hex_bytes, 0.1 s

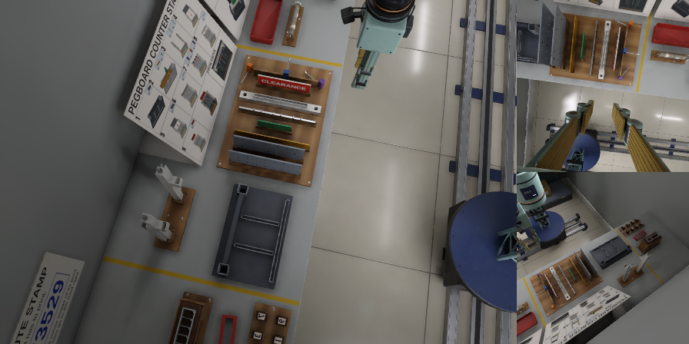R 262 881 564, 2 100 0, 22 0 97, 48. Camera 1096, 0 95 32, 100 0 0

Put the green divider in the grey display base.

8E778788B7FD7FF81BE89
